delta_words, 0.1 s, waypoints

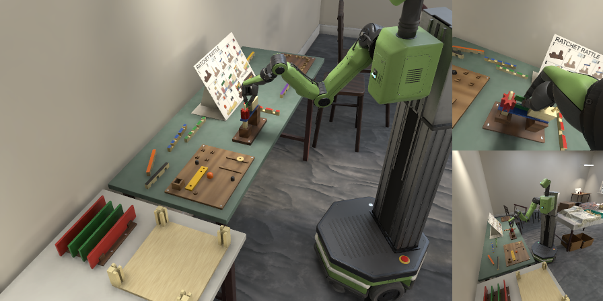R 52 977 1609, -16 97 -18, -84 -4 54, 0, tips 15 41 124, 17 53 125, 7 45 62, -10 43 55. Base. Camera 1131, -3 61 79, 100 5 0

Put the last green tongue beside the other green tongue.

R right 1 down 1 away 2 tipaway 0t502510496i501491497m500500500r500499501 B500500500
